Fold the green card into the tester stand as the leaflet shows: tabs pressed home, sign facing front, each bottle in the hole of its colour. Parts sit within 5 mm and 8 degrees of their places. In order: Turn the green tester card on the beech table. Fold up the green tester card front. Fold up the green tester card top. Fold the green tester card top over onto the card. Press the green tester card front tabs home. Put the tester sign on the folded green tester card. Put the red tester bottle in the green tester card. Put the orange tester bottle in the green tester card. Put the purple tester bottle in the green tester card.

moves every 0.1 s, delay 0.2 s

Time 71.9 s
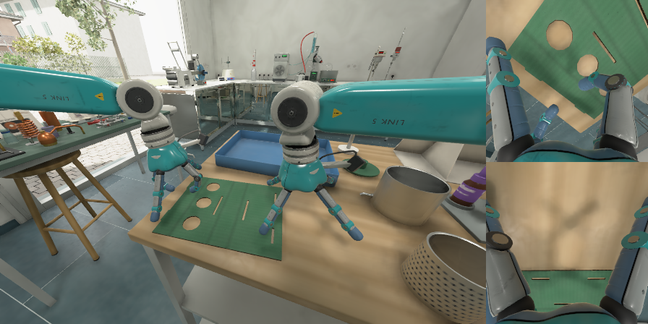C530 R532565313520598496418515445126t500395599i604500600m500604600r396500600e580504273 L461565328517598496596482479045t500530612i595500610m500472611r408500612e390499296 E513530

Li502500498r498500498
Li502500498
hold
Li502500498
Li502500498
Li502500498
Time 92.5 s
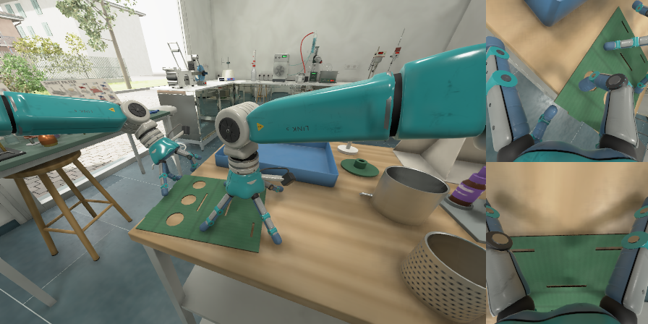C530 R502574319506600499416505446126t500395599i604500600m500605598r395500599e552501275 L456570352560579487577438484048t500530611i596500608m500470611r404500609e396508295 E513530

L505500499
L504498499
L503496500
Rm500501498 L502494500501500501500
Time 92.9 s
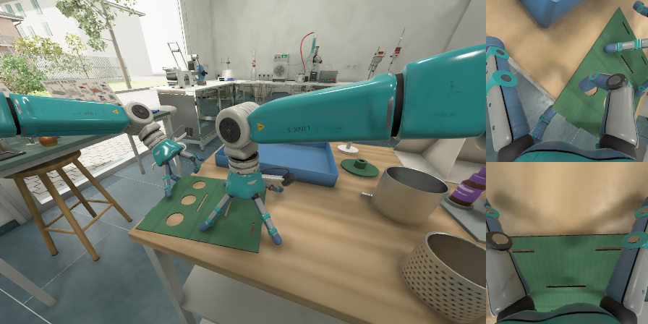C530 R502574319506600499416505446126t500395599i604500600m500605598r395500598e553501275 L459571351560579487577438484048t500530611i596500608m500470611r404500609e397509295 E513530

L502493500
L502491500500500501500
L502490499500500501500
Rr498500497 L502489500500500501500
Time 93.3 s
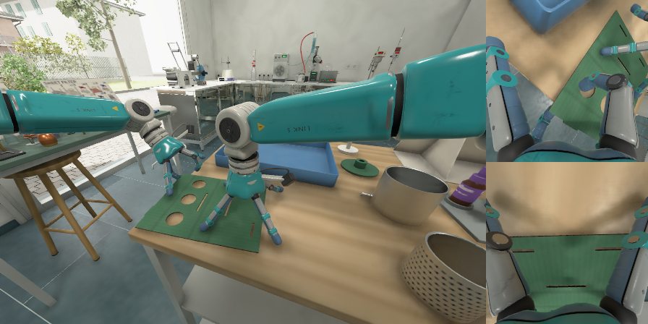C530 R502574319506600499416505446126t500395599i604500600m500605598r395500598e553501275 L460568351559580488578440484048t500530611i596500608m500469611r404500609e396508295 E513530

Rm500501499 L502488500500500501500
L503487500500500501500
L505486499m500503499
L505485499
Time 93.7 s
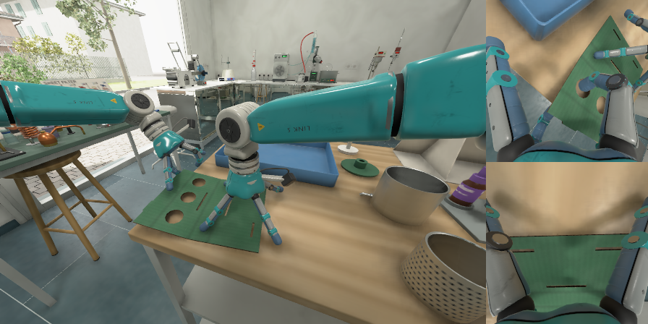C530 R502574319506600499416504446126t500395599i604500600m500605599r395500599e553501275 L460564351558581488579441484050t500530611i596500608m500467612r404500609e395506296 E513530

L506485499m500505499
L505488499
Lm500506498
L501498500500500500500
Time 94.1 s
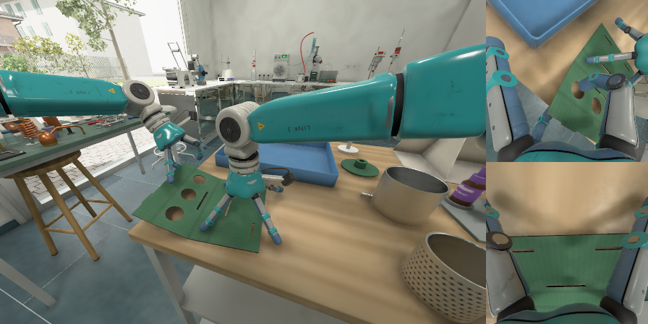C530 R502574319506600499416504446126t500395599i604500600m500605599r395500599e553501275 L463558351558581488579441484050t500530611i596500608m500467612r404500609e394503297 E513530

Lm500506498
Lm500506498
Rm500502497
hold
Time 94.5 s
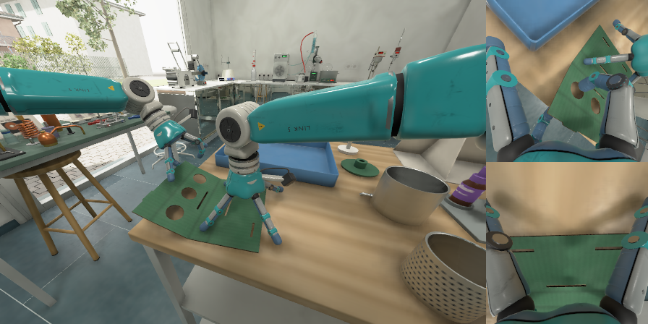C530 R502574319506600499416504446126t500395599i604500600m500605599r395500599e553501275 L463558351558581489579441484049t500530611i596500608m500468611r404500609e394503297 E513530

Rr498500498 Lm500505499
Rm500501498
L502495499t500499501m500504499
L506488498t500496499i497500502m500508497r503500502
L509483497500499500500t500491497i495500504m500515493r505500504
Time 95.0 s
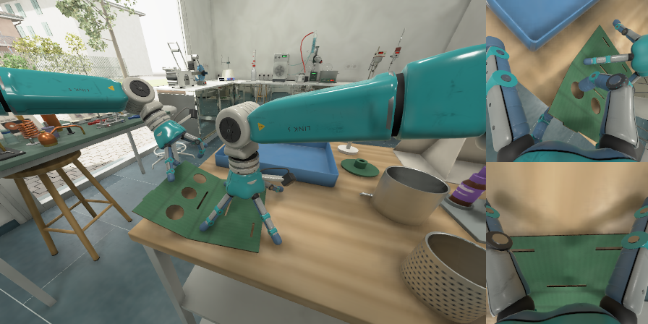C530 R502574319506600500416505446126t500395599i604500600m500605598r395500599e553501275 L463558351558581489579441484047t500530611i596500608m500470611r404500609e394502297 E513530

L511483496t500486493i495500504m500523487r505500504
L512483496t500492496i495500504m500515492r505500504
L514484497t500493498i495500504m500512496r505500504
Rm500501499 L515485497t500507505i505500496m500489508r495500496
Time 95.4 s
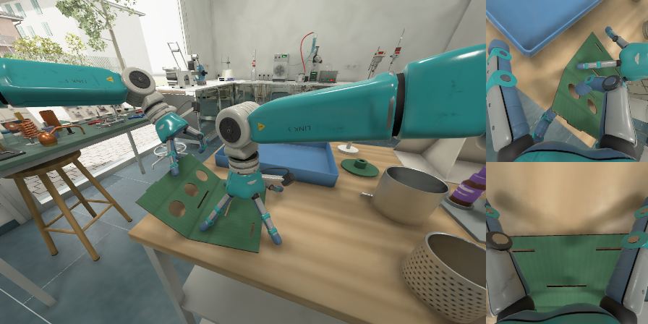C530 R502574319506600500416505446126t500395599i604500600m500605598r395500599e553501275 L467551349558581489579441485022t500519607i592500612m500483605r409500613e394500298 E513530

Rr497500496 L517487497m500487508
L517490497m500486507r492500493
L517492496m500492503r496500497
L517493496
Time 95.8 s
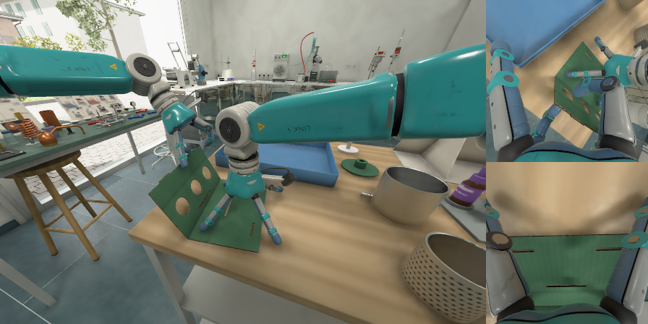C530 R502574319506600499416504446126t500395599i604500600m500605599r395500599e553501275 L474546348558581489579441485036t500523610i594500610m500474612r406500610e396498300 E513530

L517495497m500500501
L506497499500500502500m500503500
L489498502501500504500m500505499
L477500503502500507500m500506498
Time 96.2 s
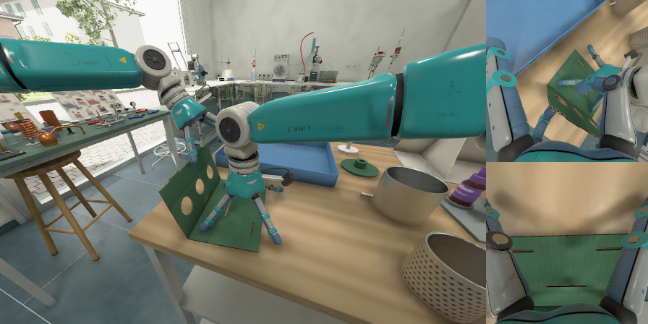C530 R502574319506600499416504446126t500395599i604500600m500605599r395500599e553501275 L481543347557581489580441485044t500525611i596500609m500468614r403500608e399497302 E513530

L472501501502500509500m500507497
R502505497 L473502496502500510500m500507497
R502502497m500502498 L474502492502500511500m500506497
R507501497 L477501485502500513500
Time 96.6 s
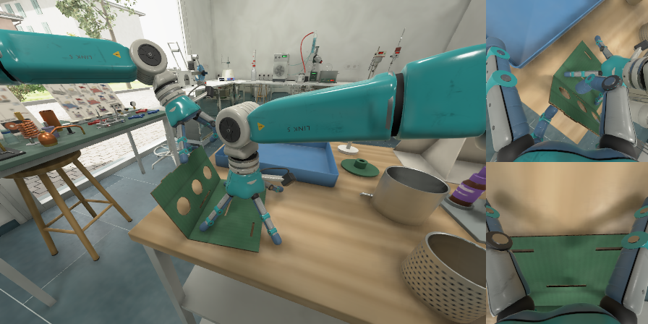C530 R502574319506600499416504446126t500395599i604500600m500605599r395500599e553501275 L471543347548587491586451483039t500525611i596500609m500472612r403500608e394493300 E513530

R515501495m500502497 L483499478502500513500m500501500
R522502494 L487498474503500513500m500499501
R523503494m500502496e519498503 L489497473503500513500
R522502494 L491498479502500509500
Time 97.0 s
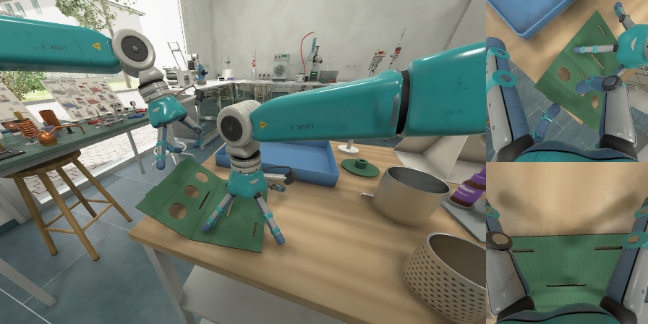C530 R506573318508600499416506446126t500395599i604500600m500605599r395500599e558500276 L462544339531595494593468482035t500525611i596500609m500477611r403500608e388488298 E513530

R523502494r497500496 L496499491500500504500
R518503495 L499499498
R510503497
hold
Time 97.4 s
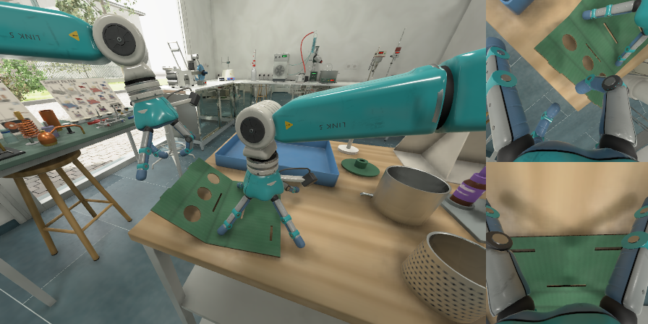C530 R514573316508600499416506446126t500395599i604500600m500605599r395500599e567499277 L459544333521598496596479482036t500525611i596500609m500476611r403500608e387486298 E513530

Rr497500495
R504502498
hold
hold
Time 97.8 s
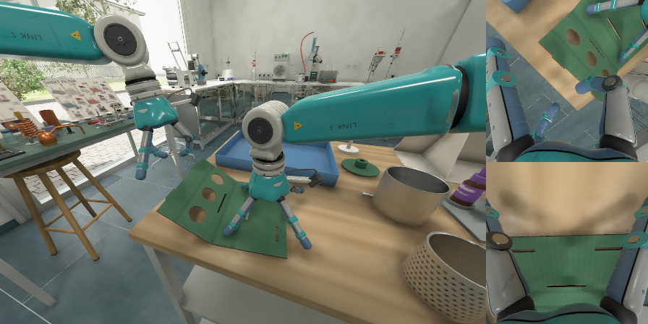C530 R515573316508600499416506446126t500395599i604500600m500605599r395500599e567499277 L459544333521598496596479482036t500525611i596500609m500476611r403500608e387486298 E513530

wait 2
L501499499
L501499498
hold
Rm500501498
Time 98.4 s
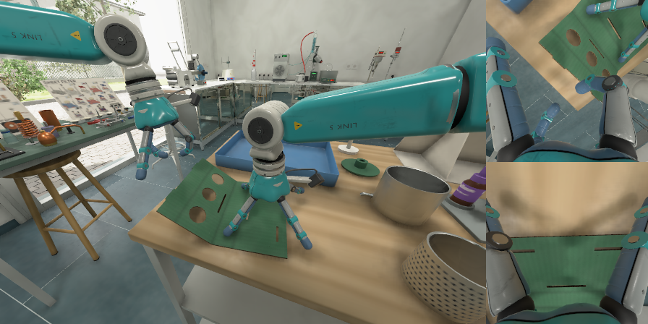C530 R515573316508600499416506446126t500395599i604500600m500605599r395500599e567499277 L459544333521598496596479482036t500525611i596500609m500476611r403500608e387486298 E513530

hold
hold
R506498498r498500496 L504501495498506502500
R509493498499499497500 L508504491496511505500
R511489498 L510506490495513506500
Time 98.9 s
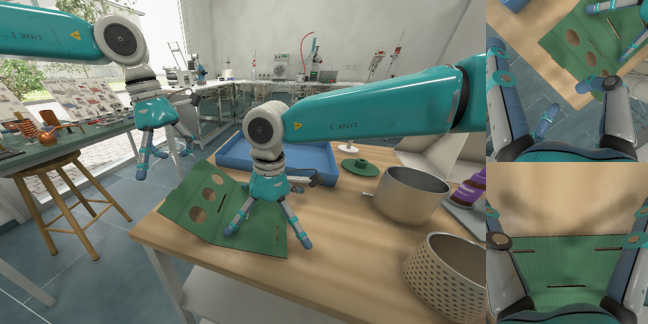C530 R515573316509600498416507446126t500395599i604500600m500605599r395500599e568499277 L460544332519598494596480479036t500525611i596500609m500476611r403500608e388486298 E513530

R512487498499498498500m500502498r499500498 L509506489494513505500
R519488496499498496500m500502498r499500499 L508505489494512505500
R527491495499499495500r499500499 L508505490495511505500
R533493493499499495500m500502498 L506503493497507503500
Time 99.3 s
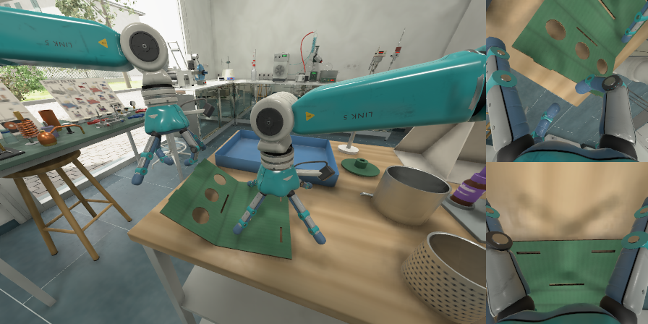C530 R522569315513599498418509444126t500395599i604500600m500604601r396500600e573496278 L464547327509598483592485463036t500525611i596500609m500476611r403500608e396488302 E513530

R533495493499500495500 L502500497499503501500
R525500494499500496500
R517504495
R510506497500500499500
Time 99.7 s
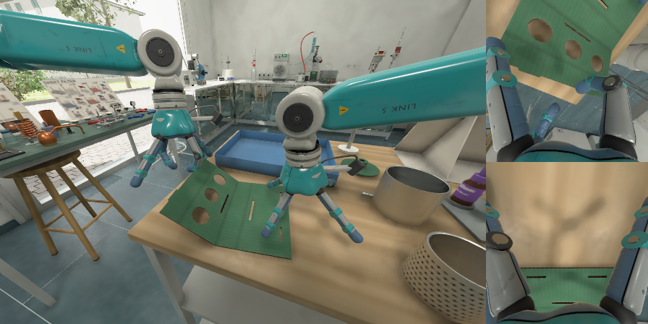C530 R535567313520598496419514443126t500395599i604500600m500604600r396500600e582494277 L465548325505598479589486457036t500525611i596500609m500476611r403500608e399488303 E513530

R505507498
R502507499
R500506499
R500507499
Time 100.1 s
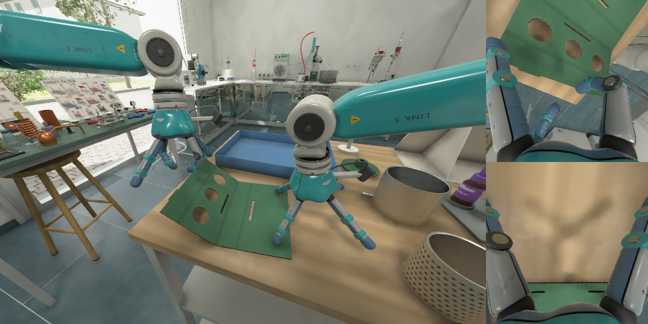C530 R538570312520598496419515443126t500395599i604500600m500604600r396500600e584495276 L465548325505598480589486457036t500525611i596500609m500476611r403500608e399488303 E513530

R500509499
Rm500501498
hold
Rr498500498
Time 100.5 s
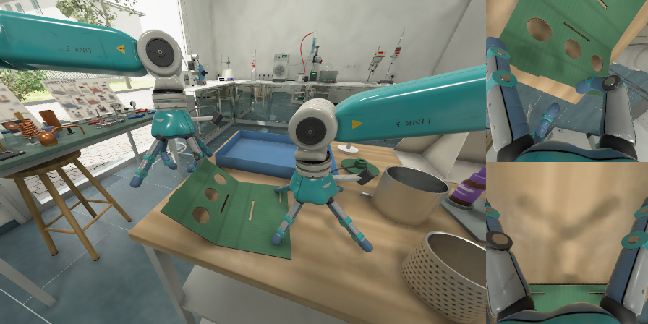C530 R538572313518598497419513443126t500395599i604500600m500605599r396500600e585496276 L465548326505598480589486457036t500525611i596500609m500476611r403500608e398489304 E513530

Rm500501499
hold
Rr498500497
Rr498500497
Rr498500497
